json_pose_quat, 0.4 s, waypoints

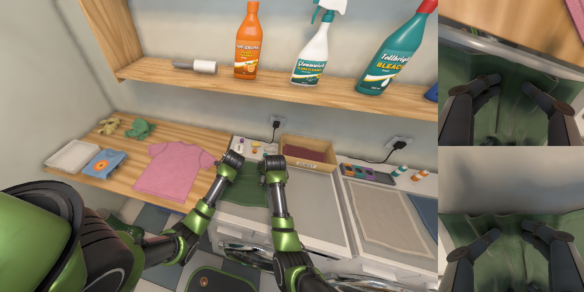R 614 -78 20, 0 1 -100, -99 -10 -1, 36, tips 0 -27 145, 12 26 146, -12 25 146. L 585 91 20, 1 0 -100, 97 23 1, 36, tips 0 28 146, 12 -26 146, -12 -25 146. Base. Camera 110 22 757, 66 19 -73, 27 -96 0
{"right": {"position": [0.614, -0.078, 0.020], "rotation": [0.004, -0.742, 0.670, 0.001], "gripper": 0.036, "thumb": [0.000, -0.027, 0.145], "index": [0.012, 0.026, 0.146], "middle": [-0.012, 0.025, 0.146]}, "left": {"position": [0.585, 0.091, 0.020], "rotation": [0.002, 0.621, 0.784, 0.003], "gripper": 0.036, "thumb": [0.000, 0.028, 0.146], "index": [0.012, -0.026, 0.146], "middle": [-0.012, -0.025, 0.146]}, "base": [0.000, 0.000, 0.000]}

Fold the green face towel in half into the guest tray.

{"right": {"position": [0.613, -0.078, 0.018], "rotation": [0.003, -0.742, 0.670, 0.001], "gripper": 0.000, "thumb": [0.000, 0.003, 0.134], "index": [0.012, 0.000, 0.139], "middle": [-0.012, 0.001, 0.139]}, "left": {"position": [0.585, 0.091, 0.018], "rotation": [0.001, 0.621, 0.784, 0.003], "gripper": 0.000, "thumb": [0.000, 0.001, 0.136], "index": [0.012, -0.003, 0.140], "middle": [-0.012, -0.004, 0.140]}}
